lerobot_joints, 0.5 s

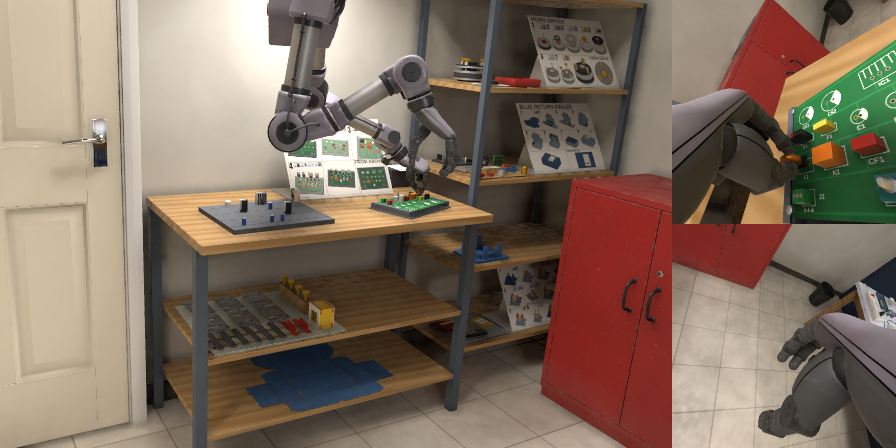R joints -15 3 140 0 -100 0, 313 -287 283, -21 -5 -98, 98 0 -21, 60, tips 15 9 125, 24 84 126, 5 84 125, -14 85 122, -36 84 110. L joints -10 30 76 46 -20 -41, 412 505 53, 22 24 -94, -94 31 -14, 0, tips 15 -37 124, 21 -53 125, 5 -45 63, -12 -43 56, -28 -40 51. Torso joints 659. Base. Camera 81 -1819 564, 2 96 -27, 100 0 6
{"right_j1.pos": -15.0, "right_j2.pos": 2.8, "right_j3.pos": 139.9, "right_j4.pos": -0.4, "right_j5.pos": -100.0, "right_j6.pos": 0.0, "right_grip.pos": 63, "right_thumb_x.pos": 15.3, "right_thumb_y.pos": 9.2, "right_thumb_z.pos": 124.6, "right_index_x.pos": 23.9, "right_index_y.pos": 84.2, "right_index_z.pos": 125.7, "right_middle_x.pos": 5.0, "right_middle_y.pos": 84.2, "right_middle_z.pos": 125.3, "right_ring_x.pos": -14.2, "right_ring_y.pos": 84.8, "right_ring_z.pos": 121.7, "right_little_x.pos": -35.9, "right_little_y.pos": 84.4, "right_little_z.pos": 109.5, "left_j1.pos": -10.4, "left_j2.pos": 29.7, "left_j3.pos": 76.3, "left_j4.pos": 46.1, "left_j5.pos": -20.5, "left_j6.pos": -41.4, "left_grip.pos": 0, "left_thumb_x.pos": 14.8, "left_thumb_y.pos": -37.3, "left_thumb_z.pos": 123.7, "left_index_x.pos": 20.9, "left_index_y.pos": -52.9, "left_index_z.pos": 124.7, "left_middle_x.pos": 5.0, "left_middle_y.pos": -44.7, "left_middle_z.pos": 62.7, "left_ring_x.pos": -11.8, "left_ring_y.pos": -43.3, "left_ring_z.pos": 55.9, "left_little_x.pos": -27.8, "left_little_y.pos": -40.4, "left_little_z.pos": 50.8, "t1.pos": 658.5, "forward.pos": 0.0, "left.pos": 0.0, "turn_left.pos": 0.0}

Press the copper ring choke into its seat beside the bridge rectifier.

{"right_j1.pos": -14.9, "right_j2.pos": 2.7, "right_j3.pos": 140.0, "right_j4.pos": -0.4, "right_j5.pos": -100.0, "right_j6.pos": -0.1, "right_grip.pos": 63, "right_thumb_x.pos": 15.4, "right_thumb_y.pos": 8.8, "right_thumb_z.pos": 124.5, "right_index_x.pos": 24.0, "right_index_y.pos": 84.4, "right_index_z.pos": 125.7, "right_middle_x.pos": 5.0, "right_middle_y.pos": 83.7, "right_middle_z.pos": 125.3, "right_ring_x.pos": -14.6, "right_ring_y.pos": 85.5, "right_ring_z.pos": 121.7, "right_little_x.pos": -35.8, "right_little_y.pos": 84.3, "right_little_z.pos": 109.7, "left_j1.pos": -10.1, "left_j2.pos": 29.4, "left_j3.pos": 75.3, "left_j4.pos": 47.3, "left_j5.pos": -20.1, "left_j6.pos": -42.9, "left_grip.pos": 0, "left_thumb_x.pos": 20.5, "left_thumb_y.pos": -54.9, "left_thumb_z.pos": 117.2, "left_index_x.pos": 18.9, "left_index_y.pos": -34.7, "left_index_z.pos": 115.8, "left_middle_x.pos": 5.0, "left_middle_y.pos": -44.8, "left_middle_z.pos": 62.7, "left_ring_x.pos": -11.7, "left_ring_y.pos": -42.9, "left_ring_z.pos": 55.9, "left_little_x.pos": -27.6, "left_little_y.pos": -40.4, "left_little_z.pos": 50.8, "t1.pos": 658.5, "forward.pos": 0.0, "left.pos": -0.1, "turn_left.pos": 0.0}
